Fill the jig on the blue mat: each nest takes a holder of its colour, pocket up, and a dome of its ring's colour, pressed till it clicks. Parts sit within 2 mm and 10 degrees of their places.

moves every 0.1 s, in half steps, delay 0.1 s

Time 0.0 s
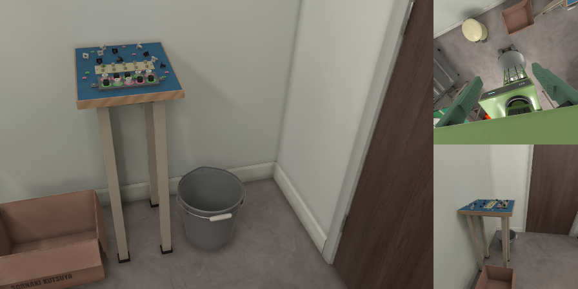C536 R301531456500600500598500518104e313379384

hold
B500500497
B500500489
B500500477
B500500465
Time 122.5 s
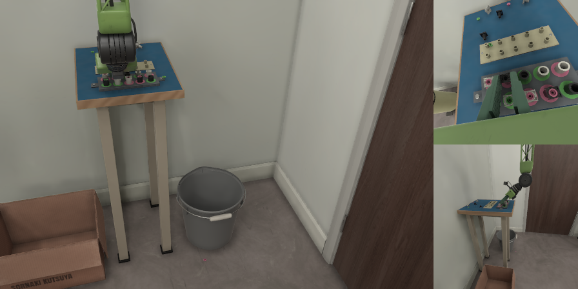C536 R425646544478567571595500530019e433489493

R500506500500500500503
hold
R500500500
hold
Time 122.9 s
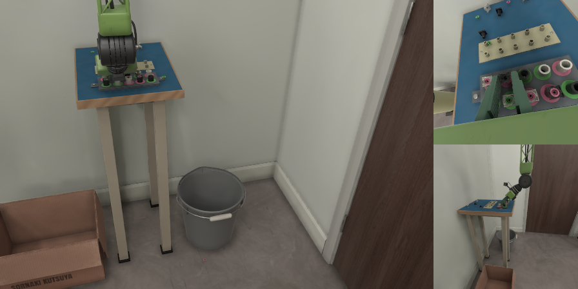C536 R425647544478567571595500530022e434490493

hold
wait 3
R500482500
R500466500499500498500
R501468504495502490500
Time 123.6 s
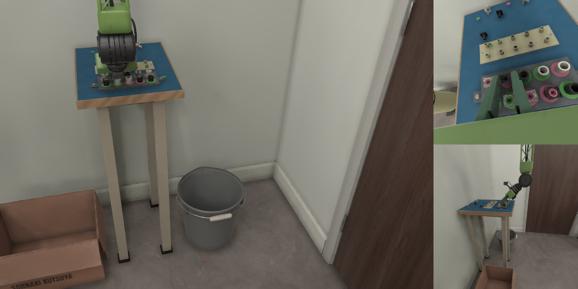C536 R425646544478567571595500530022e433488493

R499484510491502483500
R499492518487502475500
R501492525483502472497
R500494535482500470500
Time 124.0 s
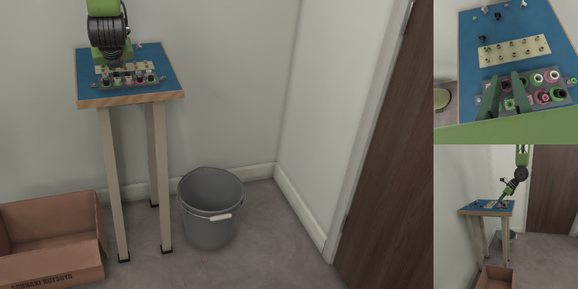C536 R426641546487573567595490529022e425480495

R498496548482500470500
R494496561481500472500
R493496573479500471500
R490496583480500475500
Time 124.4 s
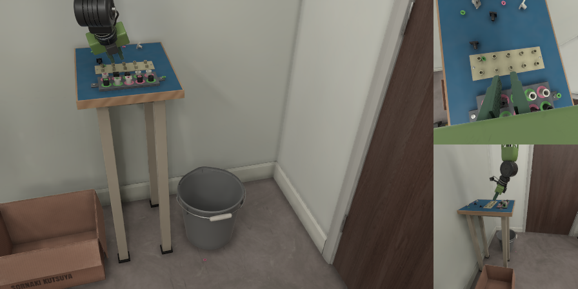C536 R425640559507584554590472532019e410474502

R488498588481500480500
R492502589483500487500
R490504589485500494500
R491504581488500498500
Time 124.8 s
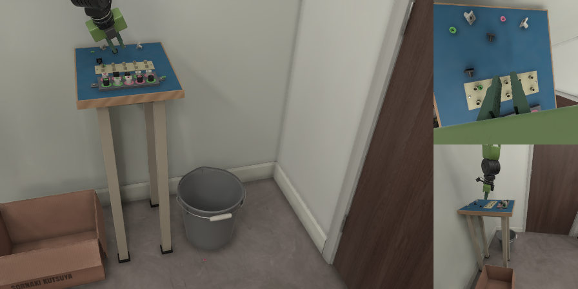C536 R423640578517589543586466537019e395475512

R491506572491502502500
R492504562494502505500
R496504543496500505500
R499504525499500504500
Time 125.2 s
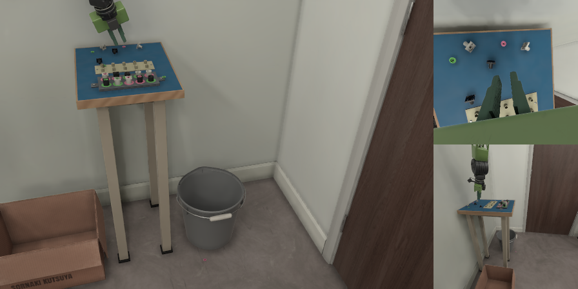C536 R421641591516592537587469538019e389481517

R497504518501500504500
R494502519500498506500
R497502518500498506500
R499502518501500504500
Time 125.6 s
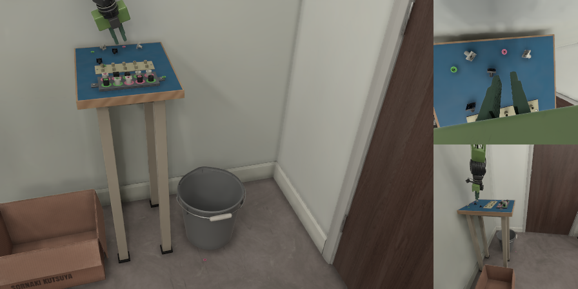C536 R420642597512593535588473539019e389484519

R498502520499500504500
R497504518498500506500
R497504518
R497504518499500504500
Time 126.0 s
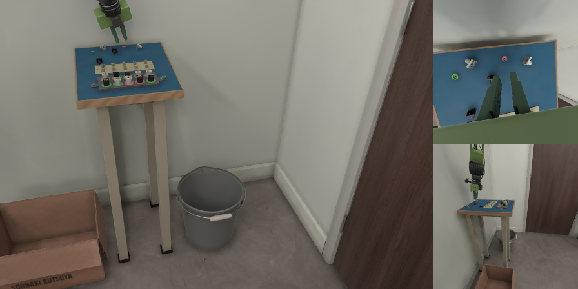C536 R420643601509593535589477539019e389487520

R496508526499498510500
R495514538500498521500
R493516544503498526500
R492516535505496526500
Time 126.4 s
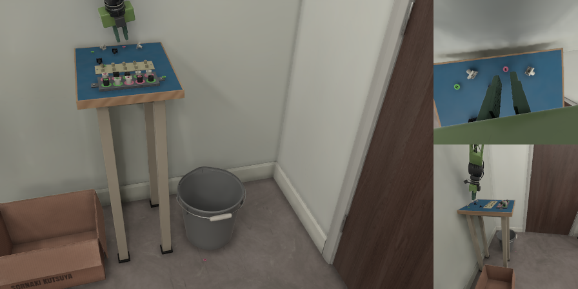C536 R419645607499594534591487540019e391492521

R495514524503496524500
R497512512503498518500
R498510506503500509500
R500504500503500505500
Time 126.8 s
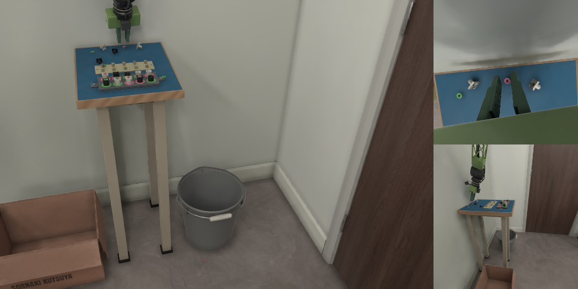C536 R418648612484592536591499542019e396500522

hold
R500502500
hold
hold
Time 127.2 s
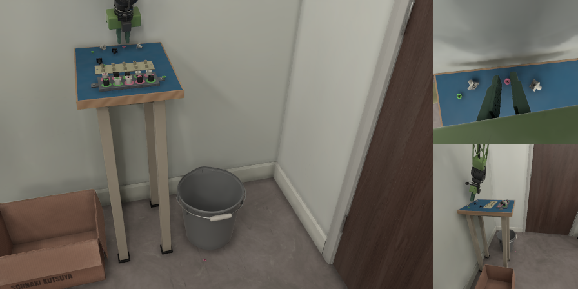C536 R417648612483591537591500542019e397501522

hold
R501504498
R499510496
R499514498
R500514500
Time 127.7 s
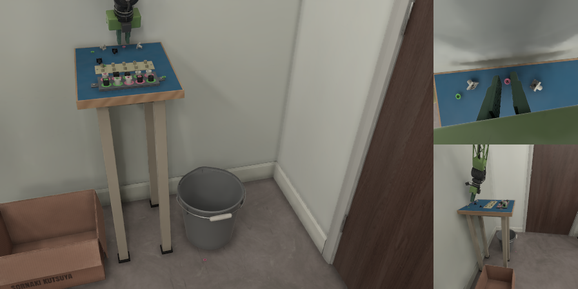C536 R417649611483591537591500542019e397502522

R500512500
R500508500
R500504500
R500504500
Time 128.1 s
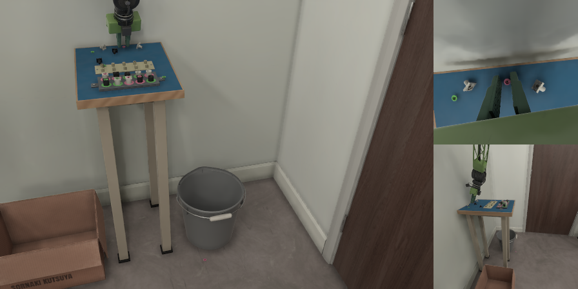C536 R417652611483591537591500542019e397504523

hold
hold
R500500500500500500491
hold
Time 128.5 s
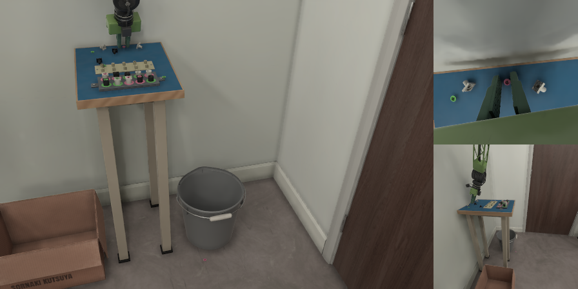C536 R417652611483591537591500542019e397504523

hold
hold
R500498500
R503490497500500500497
R507484492
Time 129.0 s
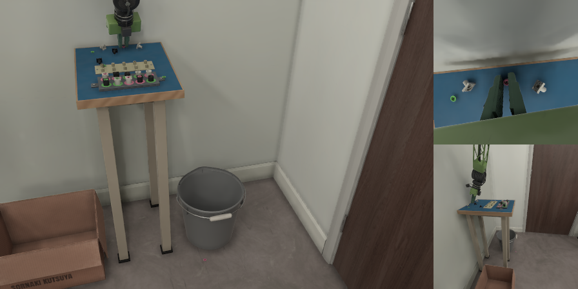C536 R417652611483591537591500542012e397504523

R519488472
R530498457
R525508464
R512514481
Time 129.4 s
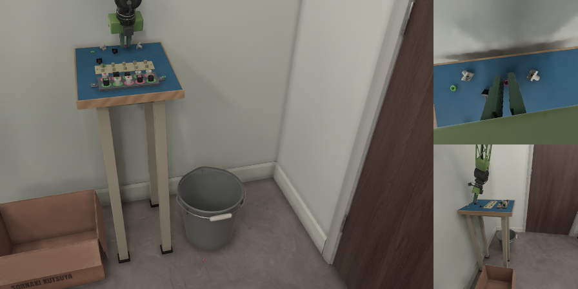C536 R421650606483591537591500541011e401500520

R504512495
R502506499500500500508
hold
hold
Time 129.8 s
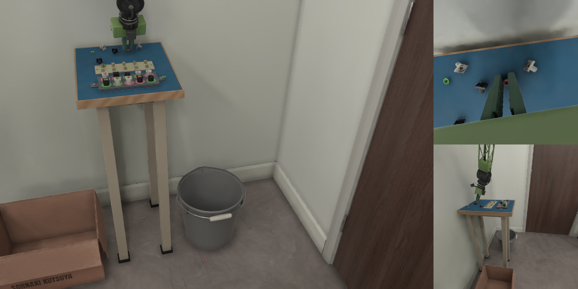C536 R423652603483591537591500542015e402501519

hold
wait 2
R500492500498500499500
R501486498
R499486498493498496500
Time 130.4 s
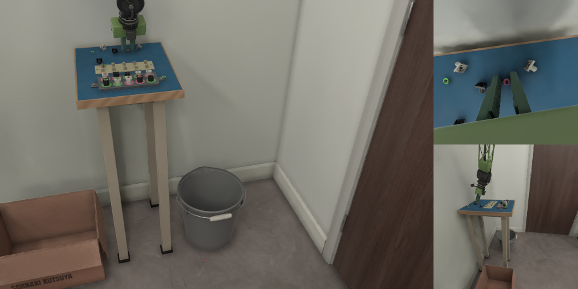C536 R423652603483591537591500542020e402501519

R501492498488496492500
R501492498482494490500
R502492492478492489500
R502496492477490487500
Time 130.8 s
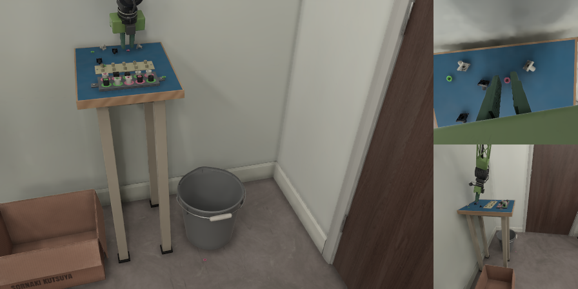C536 R423650603486595528590500544020e400499520

R503498490473490486500
R507500492473492486500
R506502493477492487500
R501502496483494489500
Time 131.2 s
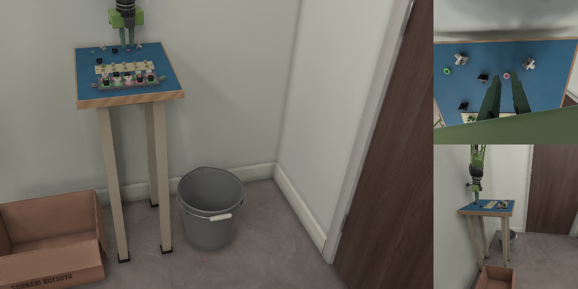C536 R424649601493599512587500550020e395501523

R501502498490496493500
R502500499495498496500
hold
R498500499
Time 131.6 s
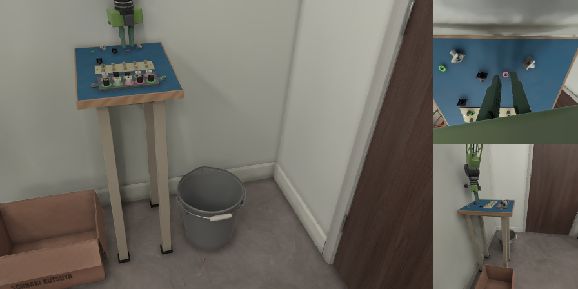C536 R425649600500600500585500553020e392504525

hold
hold
R498506499
R498510499
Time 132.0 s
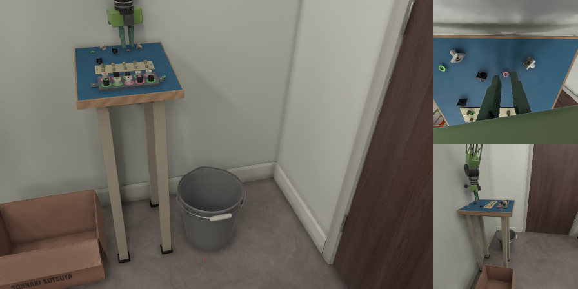C536 R424649600500600500585500553020e392504525

R498514501
R499514502
R500514500
R501510498
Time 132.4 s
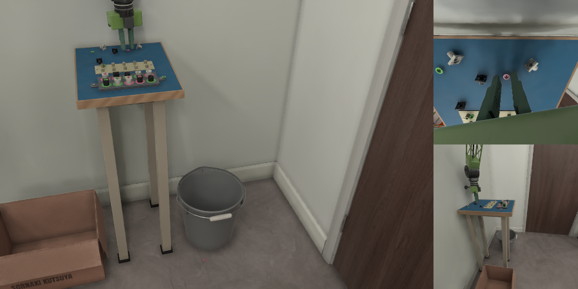C536 R424651600500600500585500553020e392506526

R500506500
R500504500
R500504500500500500490
hold
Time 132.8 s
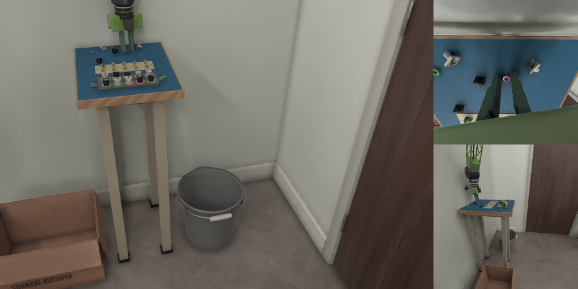C536 R424653600500600500585500553020e392507526

hold
hold
R500494500
R500484500
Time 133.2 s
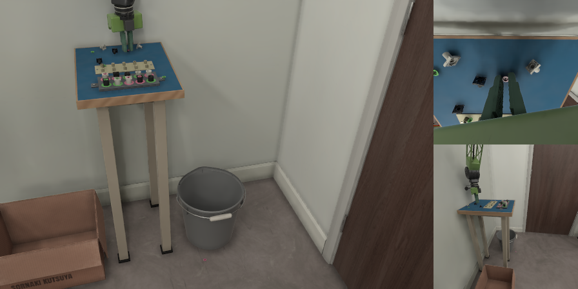C536 R424653600500600500585500553012e392507526

R500474494500494500500
R501468482500484500500
R501464461500476500500
R502462436500470500500
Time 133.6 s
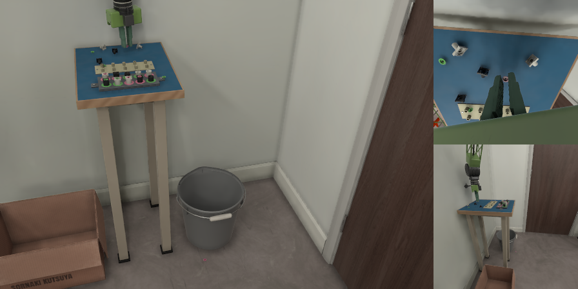C536 R424648598500600500580500560012e392502525

R504468418499468502500
R505476407498470501500
R503486405498472499500
R504490403500474500500
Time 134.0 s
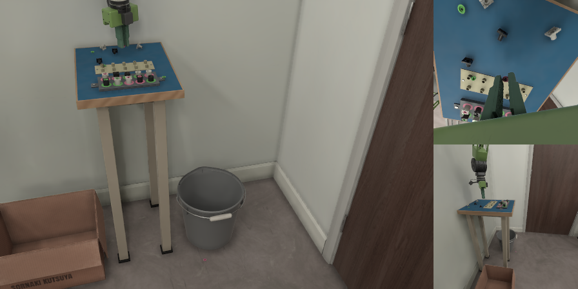C536 R425642579500600500564500577012e395487518

R504494401500474500500
R504496403498474499500
R503502405498472501500
R505506407498468501500
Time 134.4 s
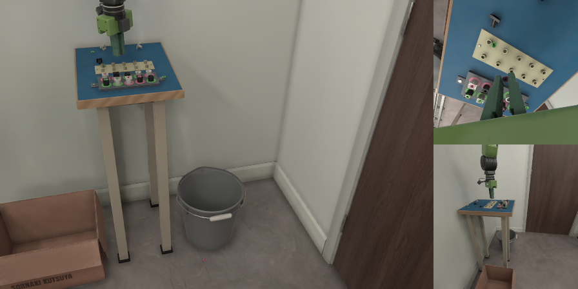C536 R425640558500600500547500588012e399476510

R504510422500470500500
R501510446500474500500
R501512469498478499500
R500512485498486499500
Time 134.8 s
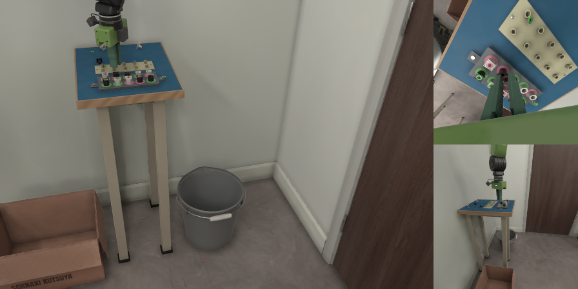C536 R426642543500600500527500596012e404472505

R500508494500494500500
R501506498
R500504500
hold
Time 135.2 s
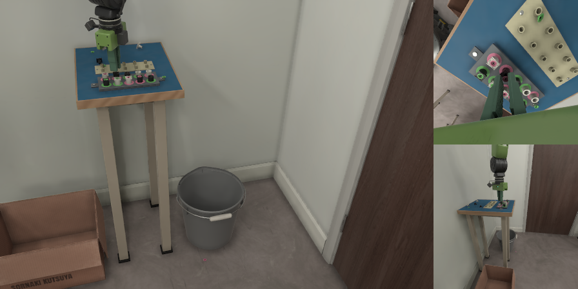C536 R426644542500600500523500597012e405473505

R500502500
hold
hold
hold
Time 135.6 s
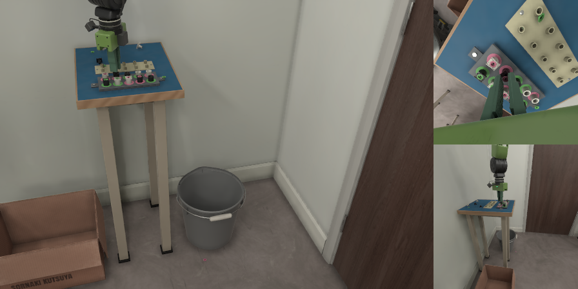C536 R426645542500600500523500597012e405474505

R502504501
R502510501
R500512500
R500510500500498500500
R500506500
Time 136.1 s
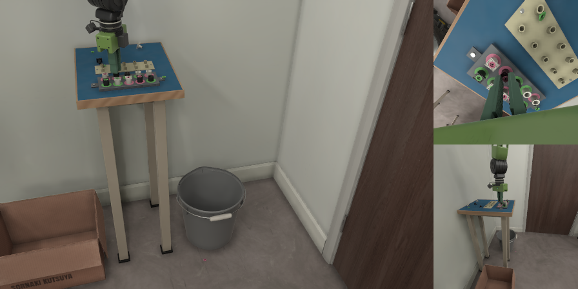C536 R426646542500600500523500597012e405475506

R500504500
hold
hold
R501502498
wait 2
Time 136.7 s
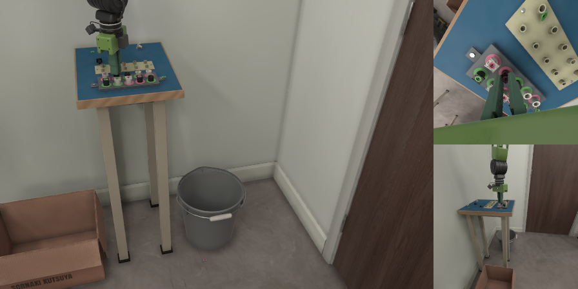C536 R426647542500600500522500598012e405476506

hold
R498504499
hold
hold
R501502498
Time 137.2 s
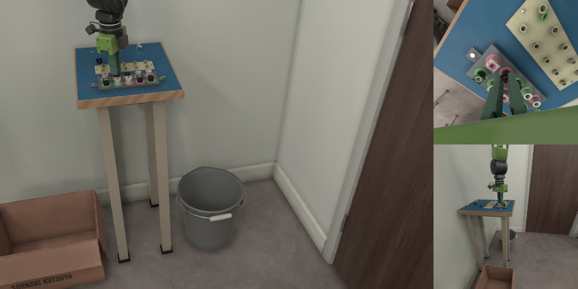C536 R426647542500600500522500598012e405476506

hold
hold
hold
R500502500498500499505
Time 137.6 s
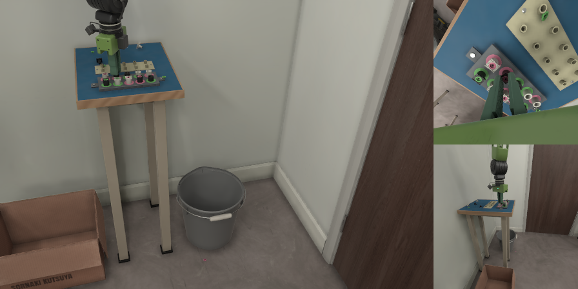C536 R426647541500600500522500598012e405476506

hold
hold
hold
R500502500
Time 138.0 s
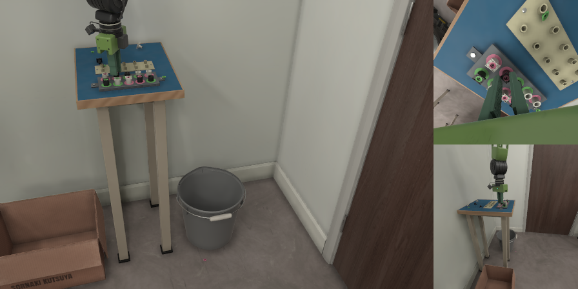C536 R426647541500600500522500598016e405476506

R500496500
R500488500
R500486500
R500490500500500500483
hold
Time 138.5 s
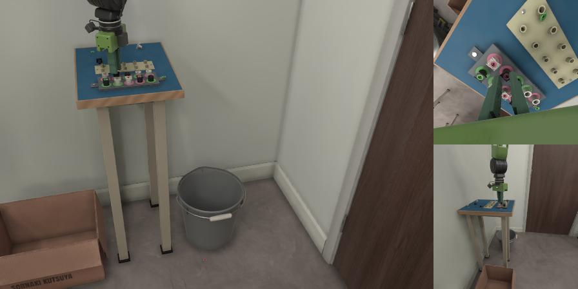C536 R426645541501600500522500598017e405474506

R502502501
R502504501
R500506500
R498506499
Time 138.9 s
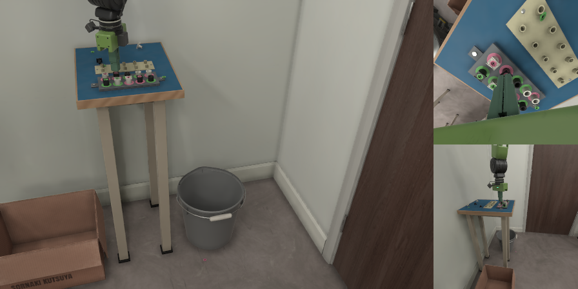C536 R426645541500600500522500598000e405474506

R500508500
R500506500
R500504500
R500504500
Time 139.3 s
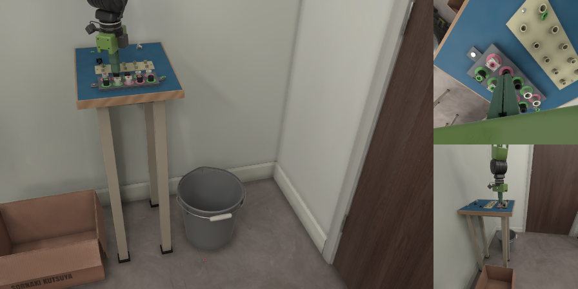C536 R426647541500600500522500598000e405475506

R500506500
hold
hold
hold
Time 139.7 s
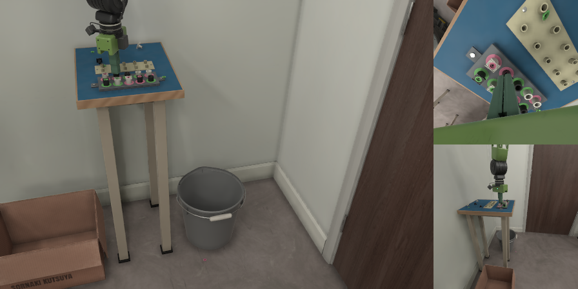C536 R426647541500600500522500598000e405476507

R500502500
R500504500
R500508500
R500514500
R500520500
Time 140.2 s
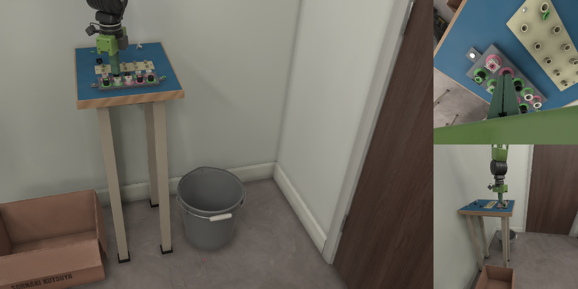C536 R426648541500600500522500598000e405476507

R500526500
R500528500
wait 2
R500508500
R499492502499502502500
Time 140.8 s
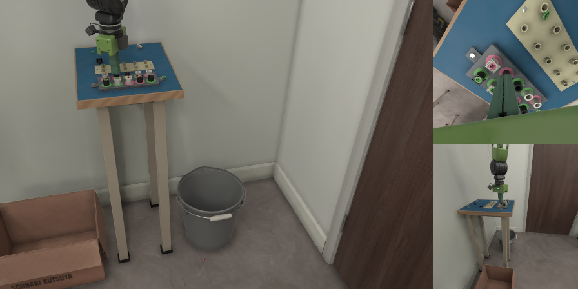C536 R426648541500600500522500598000e405477507

R496484505502502507500
R493478517505504512500
R485482537507506519500
R475484557508508523528
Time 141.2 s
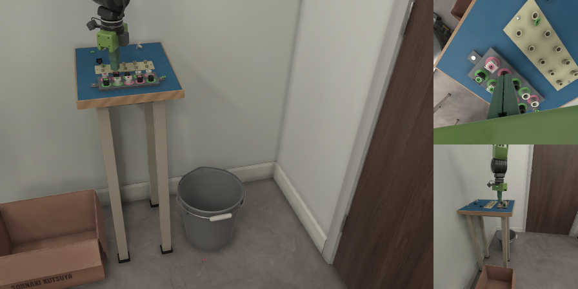C536 R425645544494600502524500597000e406475505

R468486574510510524500
R462490587510510524500
R461494591510508524500
R463496591510506524500
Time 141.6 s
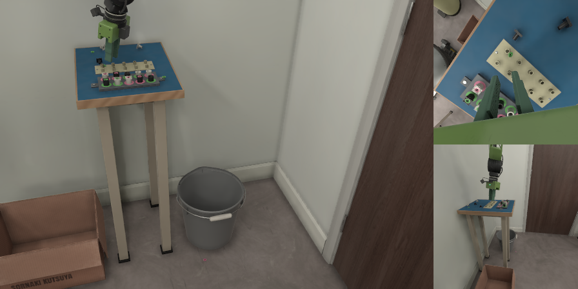C536 R418642561477597509531498595028e405478507

R461498591508506521500
R461500591508508521500
R460500592508508521500
R463504591508508521500
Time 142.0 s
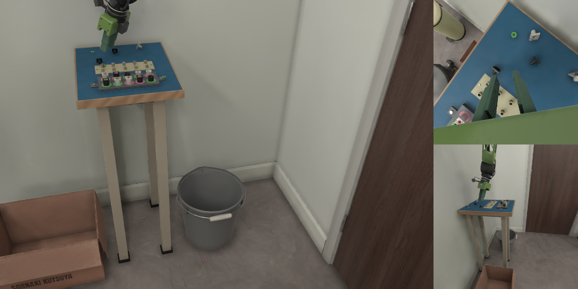C536 R409641581462591516536498593028e403486513

R461508591510508524500
R462510585511510526500
R471510569512510524500
R479510548510508522500
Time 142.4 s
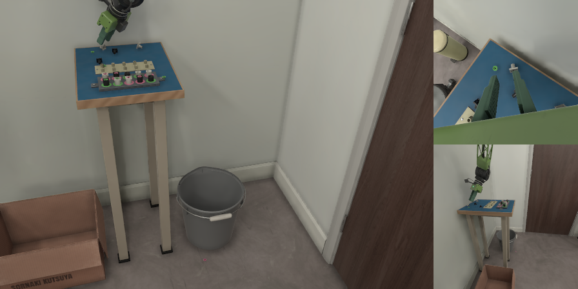C536 R401643599448582525542499591028e401499519

R488510528508506517500
R496510513505506512500
hold
hold
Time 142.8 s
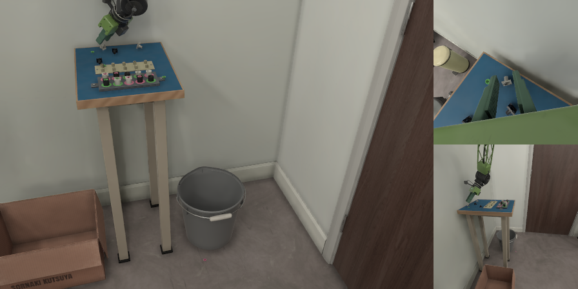C536 R399645605441575531546500589028e403507521

hold
hold
R499508498500498500500
R497514495500496500500
R497520497
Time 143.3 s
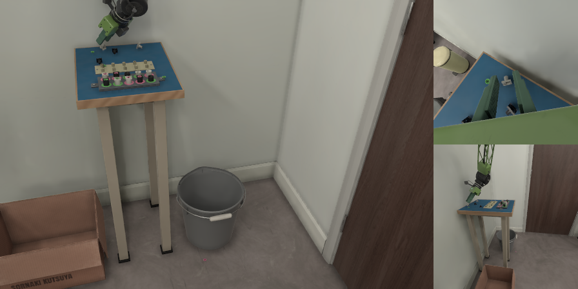C536 R399645605441574531546500589028e403508521

R499518498
R500516500
R502512501
R500510500
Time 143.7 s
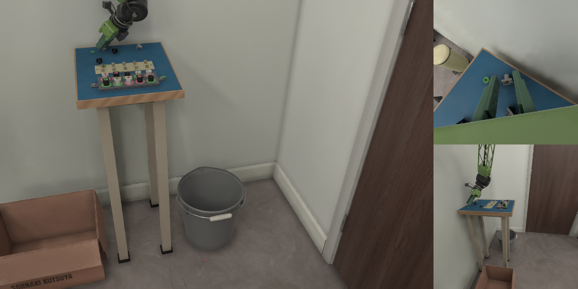C536 R398649604440574530545500589028e403511522

hold
R500502500
R500500500500500500486
hold
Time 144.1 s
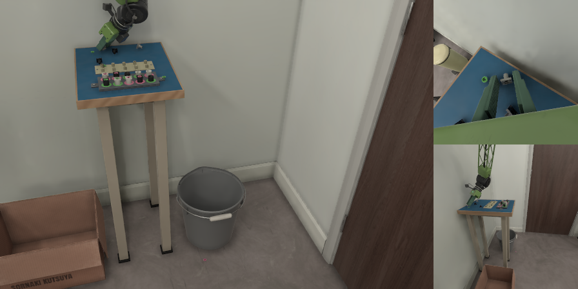C536 R398651604440574530545500589028e404512522

hold
hold
hold
R500492500
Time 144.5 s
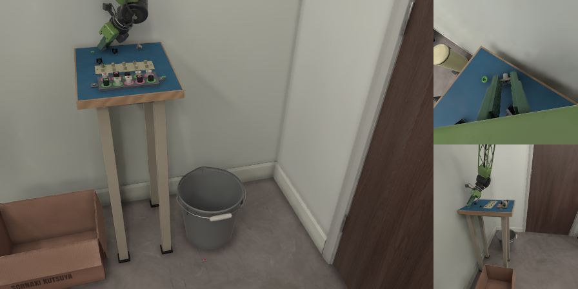C536 R398651604440574530545500589019e404512522

R502482499498502499500
R506478495492506493500
R510480488485508487500
R516480480480512484500
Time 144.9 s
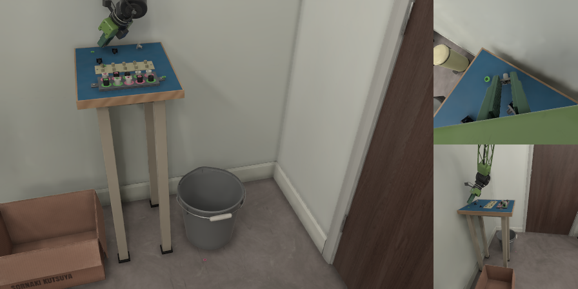C536 R399647603443577529548502588019e403509521

R524480469477516481500
R531482459475516478500
R535486452475516478500
R543488446475518478500
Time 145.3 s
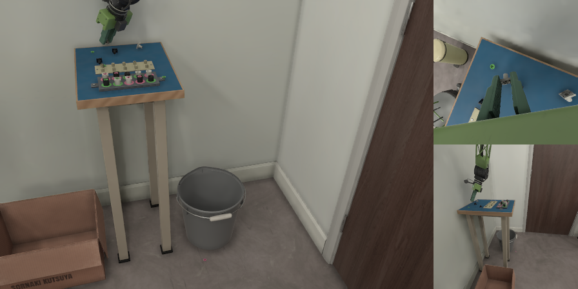C536 R404643597456587522557508582019e400498519

R547490441475518478500
R548490435475516480500
R552494432473516479500
R552496430473516477500
